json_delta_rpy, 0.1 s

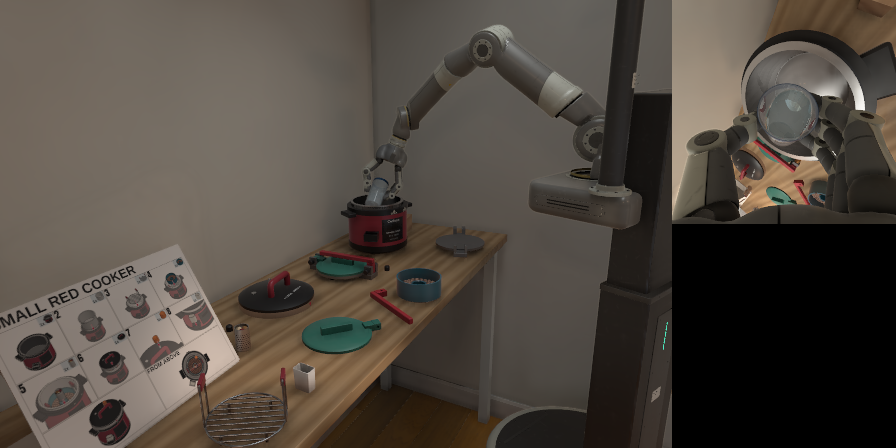R 737 217 215, 25 31 -92, -60 -69 -40, 52, tips 0 -37 176, 30 32 177, 0 39 178, -30 35 178. Base. Camera -639 1325 607, 80 -53 -28, -57 -82 -5

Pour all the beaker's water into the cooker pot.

{"arm": {"position": {"x": 0.5, "y": -0.1, "z": 0.9}, "rotation": {"roll": 1.8, "pitch": 1.0, "yaw": 0.0}, "grip": 0.25}}
